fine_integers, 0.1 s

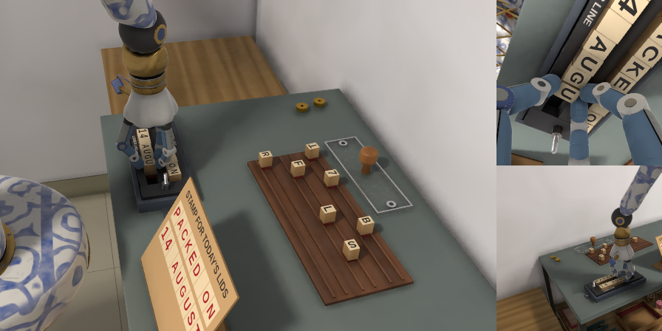R 361 250 846, 1 -1 -100, 100 2 1, 15, tips 0 -29 147, 7 5 147, -8 5 147. Base. Camera 270 -631 1499, 23 76 -61, 96 -27 3
36142,25005,84562,21886,22313,57,1534,0,-2876,14684,713,481,14667,-845,467,14654,0,0,0

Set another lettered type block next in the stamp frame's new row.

36113,25058,84493,21883,22317,70,34,0,-2305,14501,464,-51,14471,-683,155,14511,-3,14,1
